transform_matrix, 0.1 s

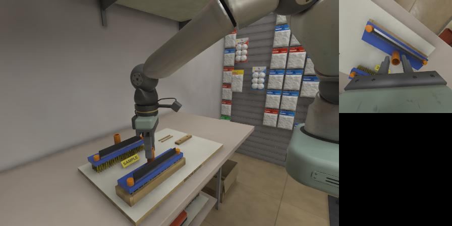R 464 416 106, 0 0 -100, -60 80 0, 33. Camera 113 712 358, 64 -72 -28, -75 -66 -4
matrix: -0.803 -0.596 0.001 0.464 -0.596 0.803 -0.001 0.416 0.000 -0.001 -1.000 0.106; gripper: 0.033

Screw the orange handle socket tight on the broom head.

matrix: -0.734 -0.679 0.001 0.464 -0.679 0.734 -0.001 0.416 0.000 -0.001 -1.000 0.106; gripper: 0.038
